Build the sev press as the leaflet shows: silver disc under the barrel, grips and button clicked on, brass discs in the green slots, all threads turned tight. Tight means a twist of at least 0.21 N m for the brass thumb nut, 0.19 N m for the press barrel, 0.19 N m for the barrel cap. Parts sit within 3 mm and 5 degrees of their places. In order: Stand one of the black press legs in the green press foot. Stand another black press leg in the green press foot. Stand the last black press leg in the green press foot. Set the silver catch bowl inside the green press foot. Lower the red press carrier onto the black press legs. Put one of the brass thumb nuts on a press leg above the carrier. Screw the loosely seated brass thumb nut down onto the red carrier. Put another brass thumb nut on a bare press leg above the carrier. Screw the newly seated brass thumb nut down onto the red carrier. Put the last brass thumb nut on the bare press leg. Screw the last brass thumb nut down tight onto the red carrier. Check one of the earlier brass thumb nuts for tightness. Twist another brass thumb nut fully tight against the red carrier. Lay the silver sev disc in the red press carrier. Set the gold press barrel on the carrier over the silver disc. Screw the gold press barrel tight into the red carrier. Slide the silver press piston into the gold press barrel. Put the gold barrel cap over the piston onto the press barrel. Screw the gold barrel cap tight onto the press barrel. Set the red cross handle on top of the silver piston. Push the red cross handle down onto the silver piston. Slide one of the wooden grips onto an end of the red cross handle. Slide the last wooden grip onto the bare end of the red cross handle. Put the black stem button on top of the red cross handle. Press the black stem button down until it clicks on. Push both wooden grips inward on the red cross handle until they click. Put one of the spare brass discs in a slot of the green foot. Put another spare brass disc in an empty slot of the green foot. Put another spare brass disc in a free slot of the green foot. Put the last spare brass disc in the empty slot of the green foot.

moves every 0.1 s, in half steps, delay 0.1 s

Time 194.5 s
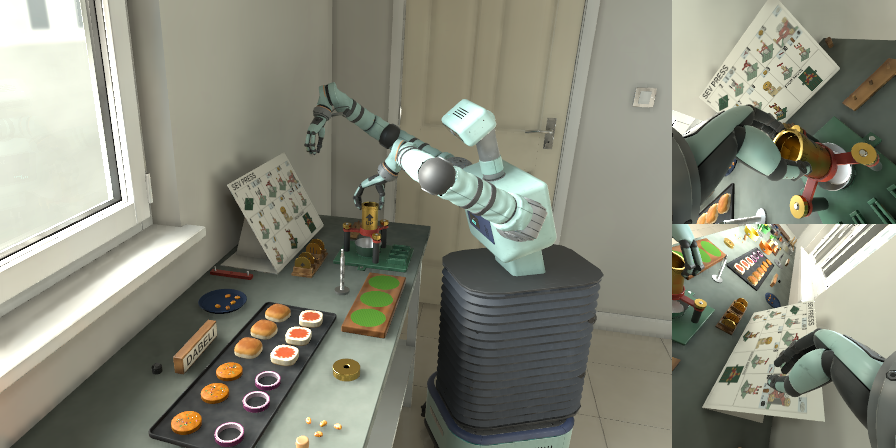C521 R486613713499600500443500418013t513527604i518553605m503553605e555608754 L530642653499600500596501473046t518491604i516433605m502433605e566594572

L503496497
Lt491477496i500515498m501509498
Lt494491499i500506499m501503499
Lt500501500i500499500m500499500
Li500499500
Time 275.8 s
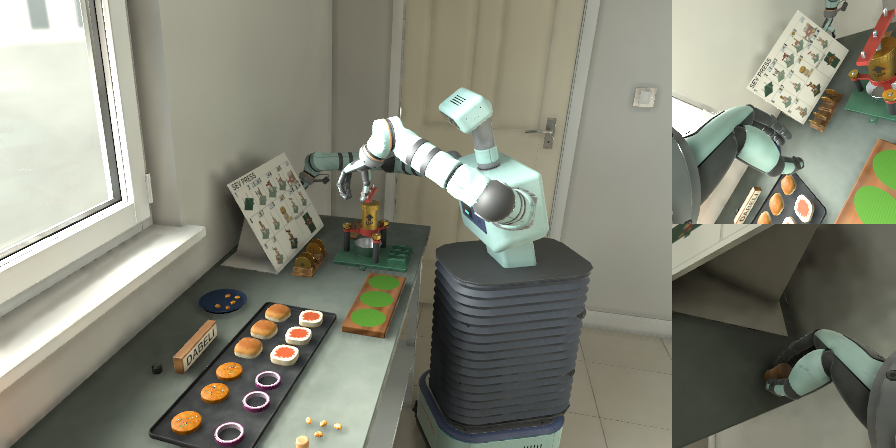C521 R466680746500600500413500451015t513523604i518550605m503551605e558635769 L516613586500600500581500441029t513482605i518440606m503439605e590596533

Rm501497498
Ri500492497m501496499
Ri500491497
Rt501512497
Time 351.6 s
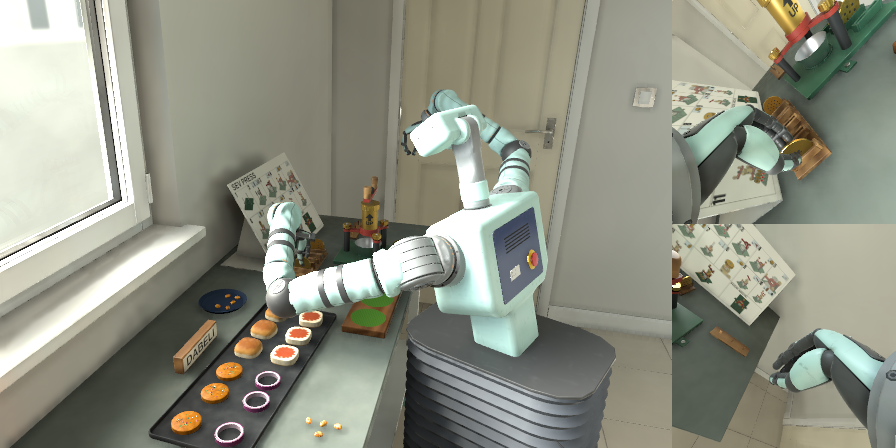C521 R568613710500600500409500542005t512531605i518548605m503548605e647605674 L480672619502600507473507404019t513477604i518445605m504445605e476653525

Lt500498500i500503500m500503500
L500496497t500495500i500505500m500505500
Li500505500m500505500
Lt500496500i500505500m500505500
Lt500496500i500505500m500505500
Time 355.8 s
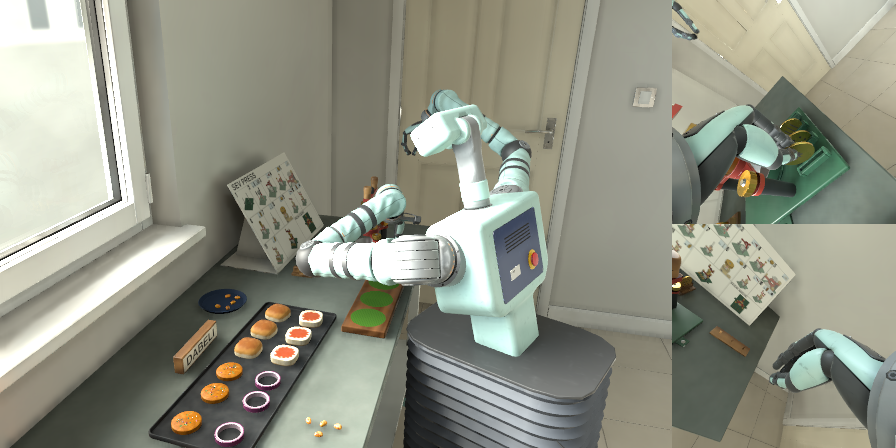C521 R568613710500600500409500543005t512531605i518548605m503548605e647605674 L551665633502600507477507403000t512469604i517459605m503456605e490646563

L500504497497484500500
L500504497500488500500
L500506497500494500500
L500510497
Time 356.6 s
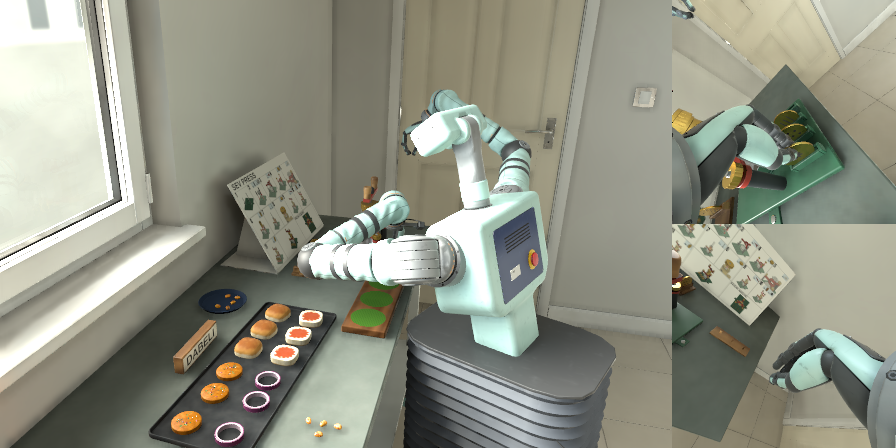C521 R568613710500600500409500542005t512531605i518548605m503548605e647605674 L551671633501600505486505401000t512469604i517459605m503456605e491649563

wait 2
Lt501493498i500503499m500502499
Lt500501500i500499500m500501500
Lm500499500
Lt500501500i500498501m500498500
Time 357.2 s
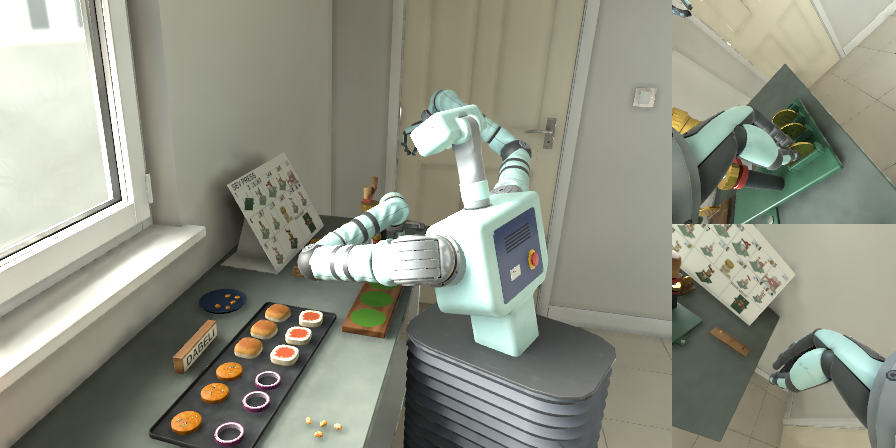C521 R568613710500600500409500542005t512531605i518548605m503548605e647605674 L551671633501600505486505401001t511470604i517459605m503456605e491649563

Lt500501500i500497501m500497500
Lt501502500i500496501m500496500
Lt501508500i499485501m500491500
Lt501506500i500488500
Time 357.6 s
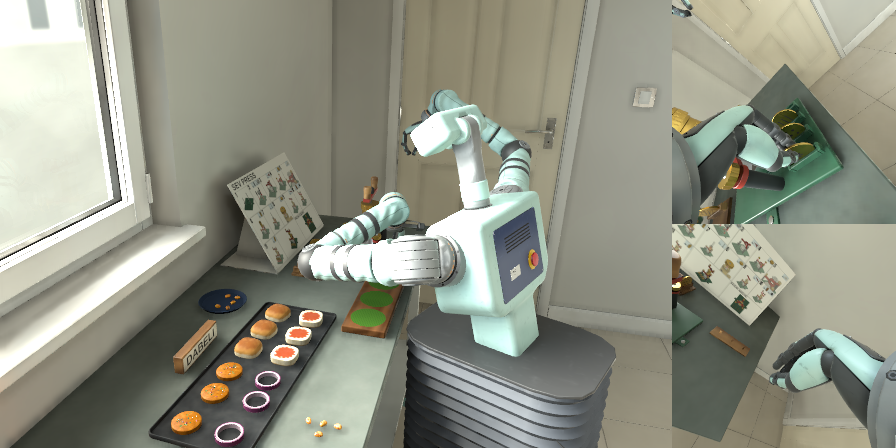C521 R568613710500600500409500542005t512531605i518548605m503548605e647605674 L551671633501600505486505401004t511472604i517457606m503453605e491649563

Lt501503500i501490499
Lt500499500i501497499
Lt500499500
Lt500499500
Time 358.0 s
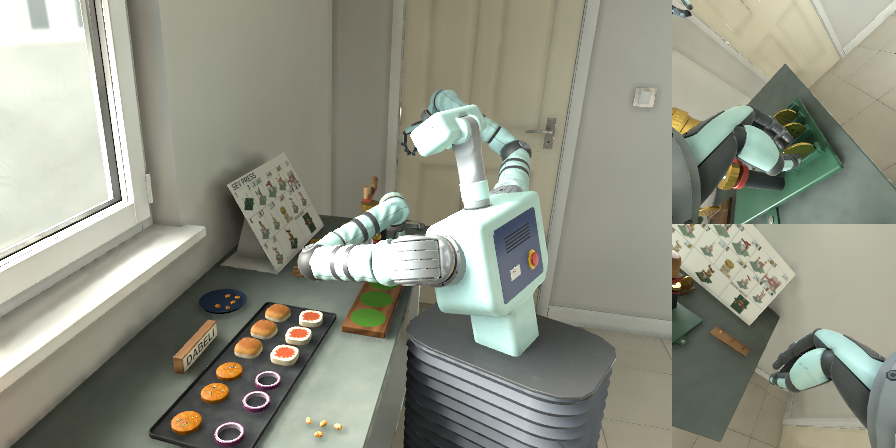C521 R568613710500600500409500542005t512531605i518548605m503548605e647605674 L551671633501600505486505401018t512476604i517445606m503445605e491649563

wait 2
L500478497
L498458496t500501500i501499500m500499500
L490446488
L475444477i500499500
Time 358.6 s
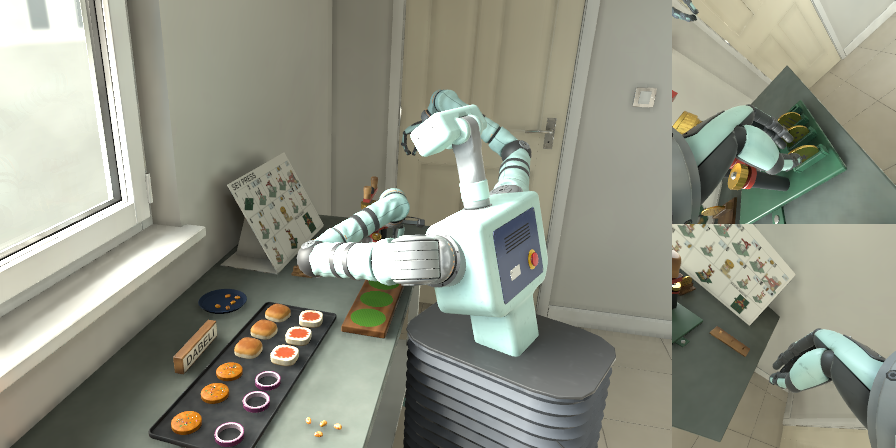C521 R568613710500600500409500542005t512531605i518548605m503548605e647605674 L550665633501600505486505401019t512476604i518445606m503445605e490643563

L454452459500502500500e465480461
L435466444e456496436
L423480436500502500500
L420490433500504500500
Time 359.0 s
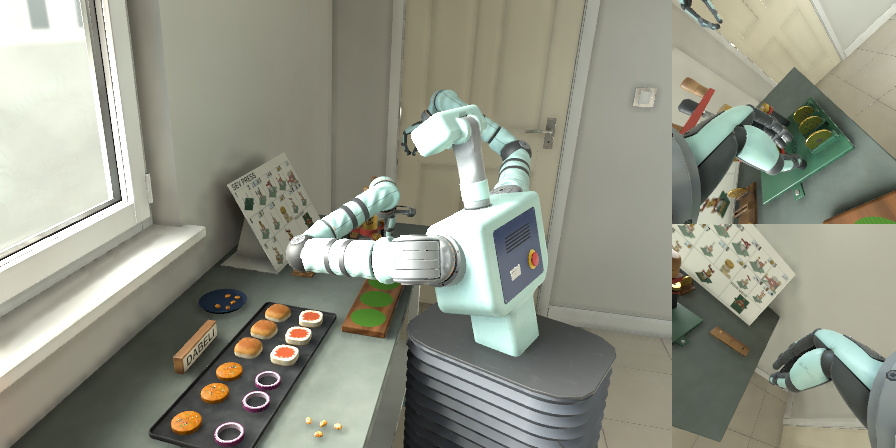C521 R568613710499600500409500542005t512531605i518548605m503548605e647605674 L539657624501600506485506401020t512477604i517444606m503444605e480640551

L415500436500504500500
L411504446500504500500e476524403
L404508470499504501500e488528423
L400510499499504501500e496524452
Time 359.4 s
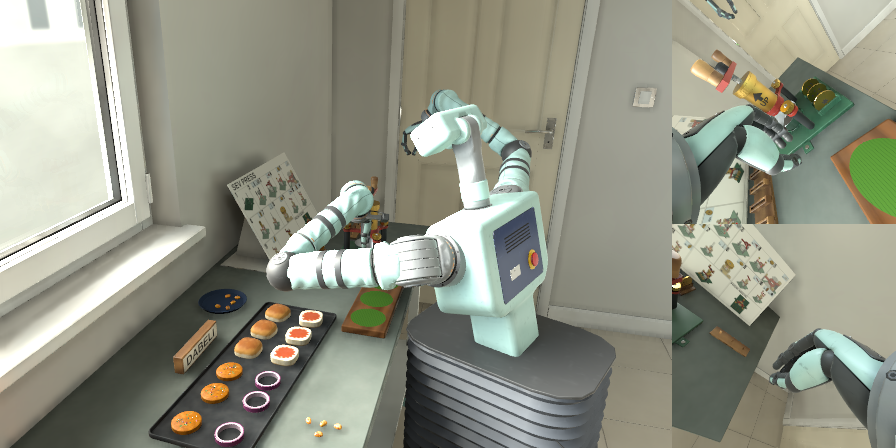C521 R568613710499600500409500542005t512531605i518548605m503548605e647605674 L520657612502600507482507402020t512477604i517444606m503444605e474645530

L403510527500506500500e502520486
L414510551500506500500e508516518
L437508573501504501500e514510552
L456506588e522506576
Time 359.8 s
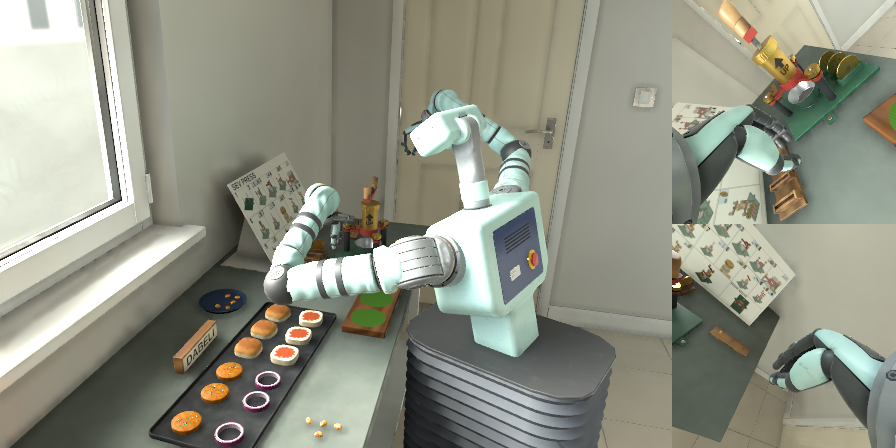C521 R568613710500600500409500543005t512531605i518548605m503548605e647605674 L500659620502600506478506403020t512477604i517444606m503444605e476648533

L466504597501502501500
L473504598501504501500
L477504591
L480502580503502503500
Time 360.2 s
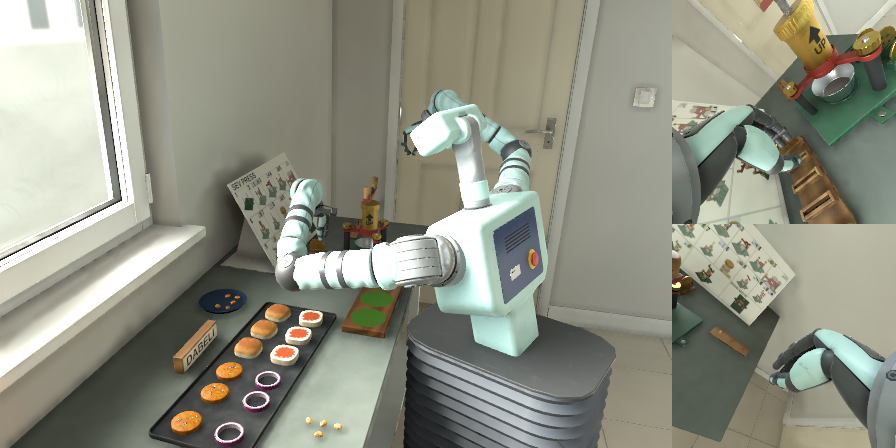C521 R568613710500600500409500543005t512531605i518548605m503548605e647605674 L493661639503600506475506403020t512477604i517444606m503444605e480646547

L486500558
L492498534
L498498514
hold
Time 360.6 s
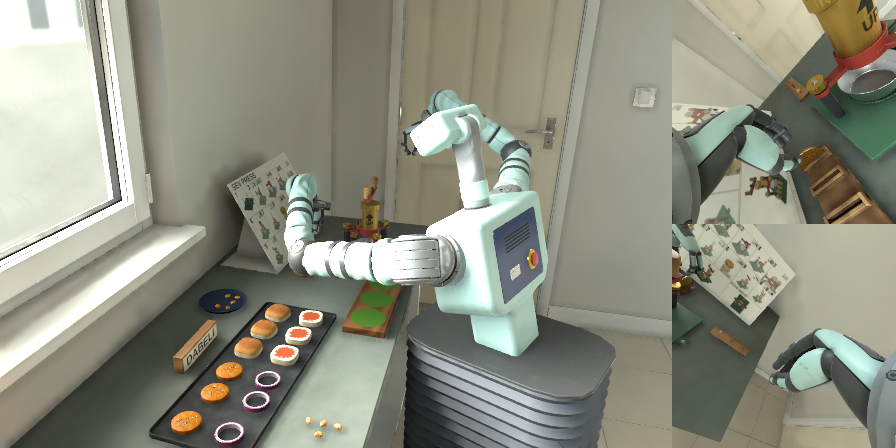C521 R568613710500600500409500543005t512531605i518548605m503548605e647605674 L489662653502600506474507404020t512477604i517444606m503444605e486643559

hold
L503496497
L503498497
L501510499500502500500
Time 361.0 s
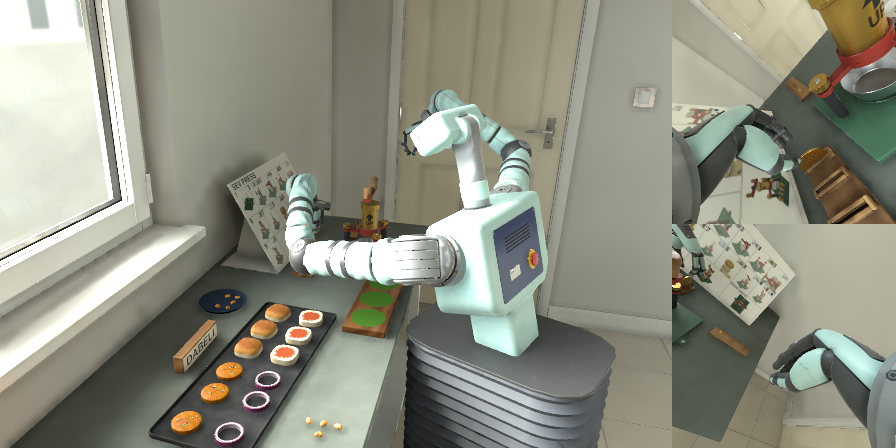C521 R568613710500600500409500542005t512531605i518548605m503548605e647605674 L489662653502600507474507404020t512477604i517444606m503444605e486643559

L500522497
L500532497
L500536497
L500528497
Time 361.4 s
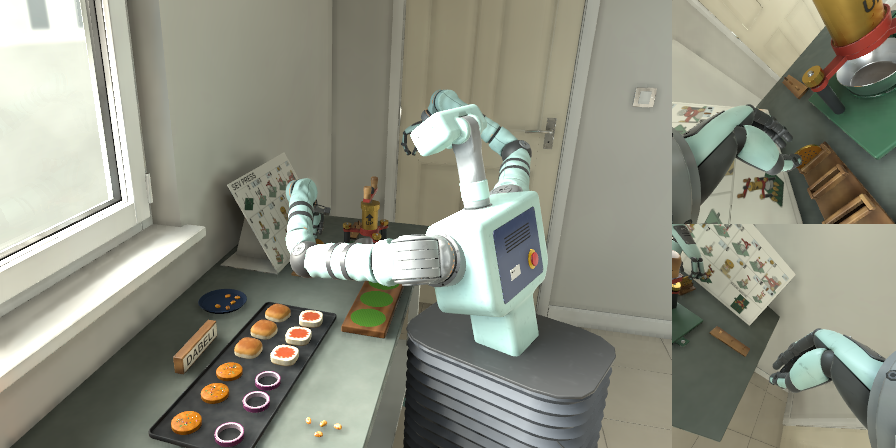C521 R568613710500600500409500543005t512531605i518548605m503548605e647605674 L489667653502600507473507404020t512477604i517444606m503444605e487646559

L501516496
L501506496
hold
hold
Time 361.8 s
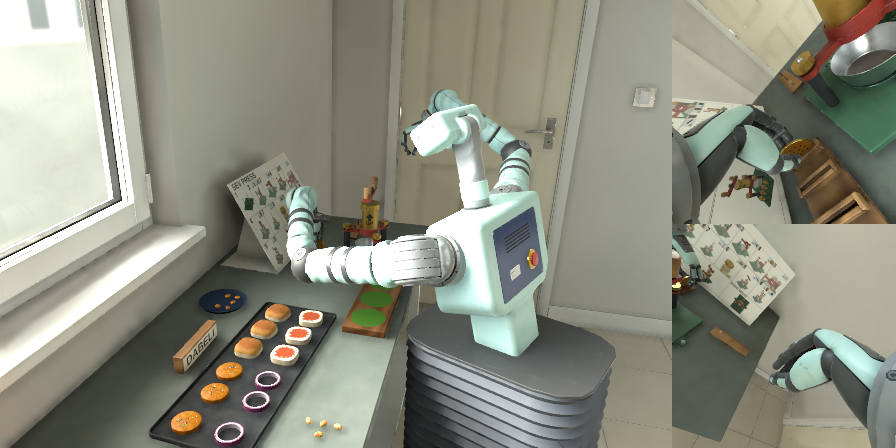C521 R568613710500600500409500542005t512531605i518548605m503548605e647605674 L489672653502600507473507404020t512477604i517444606m503444605e488648558

Lt500497500i500504500m500502500
Lt500495500i500506500m500505500
Lt500495500i500506500
Lt500495500i500506500m500505500
Lt500495500i500506500m500505500
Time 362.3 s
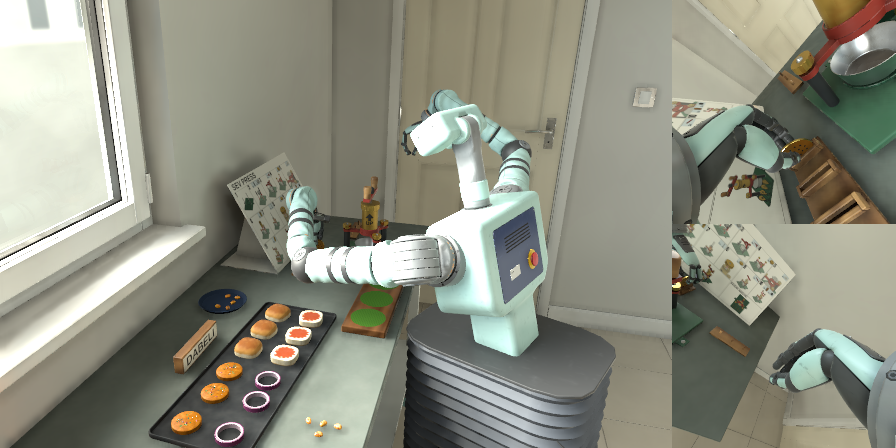C521 R568613710500600500409500542005t512531605i518548605m503548605e647605674 L489672653502600507473507404012t512473605i517449606m503448605e488648558

Lt500495500i500506500m500505500
Lt500495500i500506499m500505500
Lt500495500m500505500
Lt500497499m500500499
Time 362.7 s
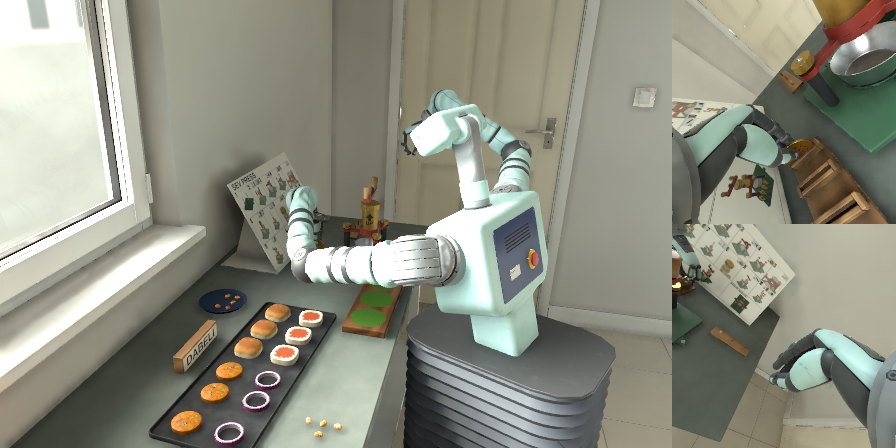C521 R568613710500600500409500542005t512531605i518548605m503548605e647605674 L489672653502600507473507404001t513468605i518455606m503454605e488648558

Lt501492497i500506498m500501499
Lt502487494i499509496m501502498
Lt502486494i499510496m501504498
Li499511496
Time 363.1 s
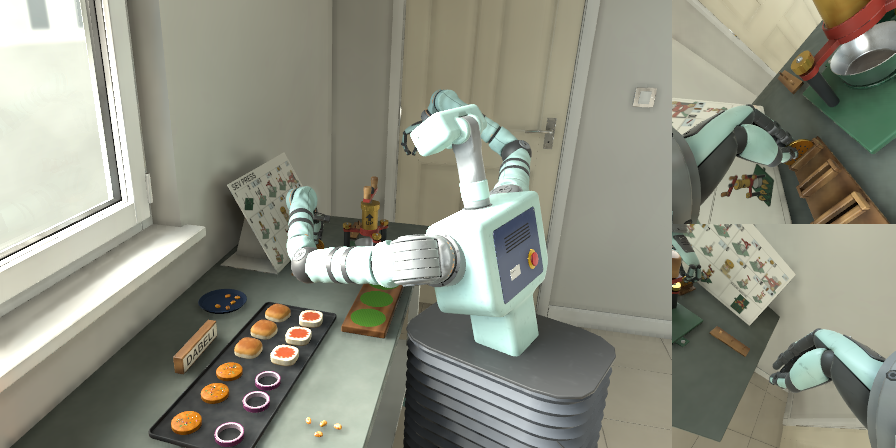C521 R568613710500600500409500542005t512531605i518548605m503548605e647605674 L489672653502600507473507404000t513467604i518456606m503454605e488648558

Lt501487495m500504498
hold
hold
L500476497
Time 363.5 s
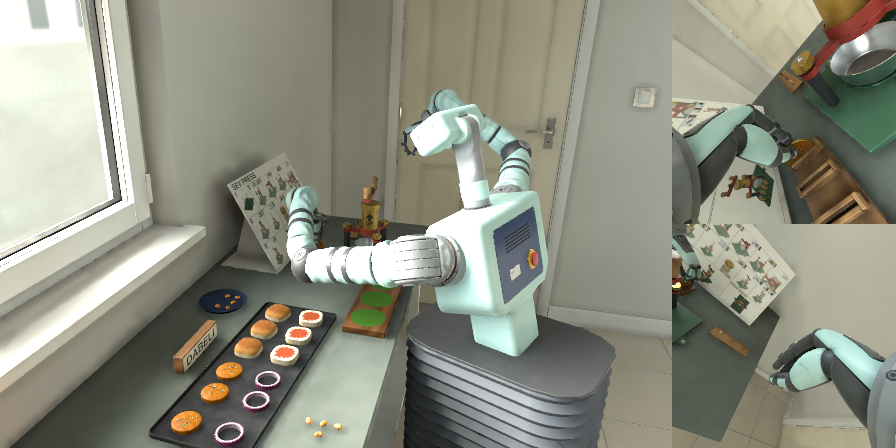C521 R568613710500600500409500542005t512531605i518548605m503548605e647605674 L489672653502600507474507404000t513467604i519456606m504455605e488648558

L503454497
L518432498
L534416499
L547408500
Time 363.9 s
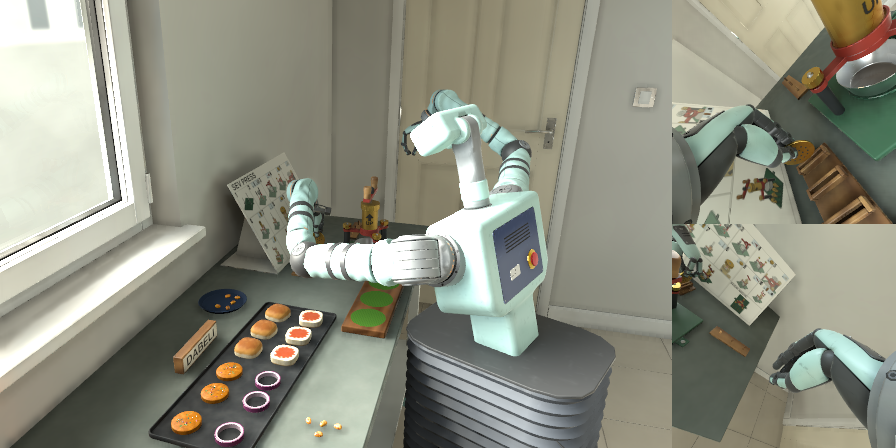C521 R568613710500600500409500542005t512531605i518548605m503548605e647605674 L492661654502600507474507404000t513467604i519457606m504455605e487641560

L555408503499502501500
L560408504
L561408503500500500500
L559408501
